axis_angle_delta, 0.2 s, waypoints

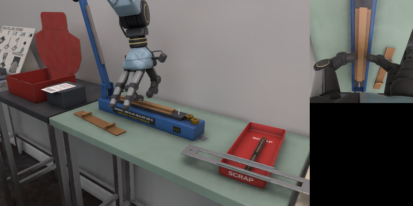R 582 -457 85, -3 -14 -99, -98 22 0, 25, tips 0 -26 158, 30 123 158, 0 23 160, -30 123 158. Base. Camera -168 -847 382, 85 40 -35, 43 -90 0

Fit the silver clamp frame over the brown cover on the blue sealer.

position: 0.0 0.1 1.1; rotation: 0.64 0.70 -0.32 0.1; thumb: 0.0 0.1 0.0; index: 0.0 0.0 0.0; middle: 0.0 0.0 0.0; ring: 0.0 0.1 -0.1
base: 0.0 0.0 0.0
